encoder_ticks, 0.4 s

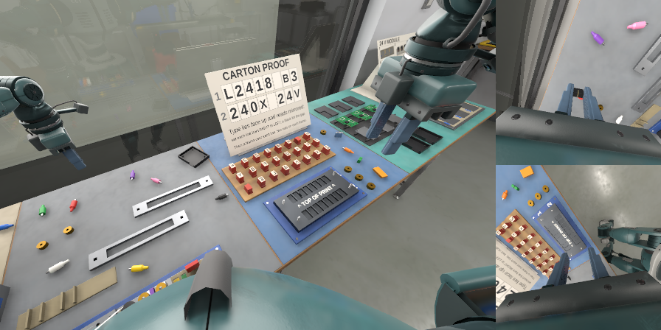R joints 109 68 -81 120 -70 109 -36, 351 -287 1093, 0 0 -100, -100 -2 0, 36. L joints 92 47 -101 56 97 -84 -44, 574 414 916, -1 0 -100, -80 -60 1, 19. Torso joints 375. Base. Head -8 45. Camera 110 -11 1306, 70 -10 -71, -14 -99 0
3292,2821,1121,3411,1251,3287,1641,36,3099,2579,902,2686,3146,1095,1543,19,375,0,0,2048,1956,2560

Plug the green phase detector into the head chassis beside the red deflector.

3292,2822,1121,3411,1251,3286,1641,36,3115,2582,906,2694,3140,1075,1548,0,375,0,0,2048,1956,2560
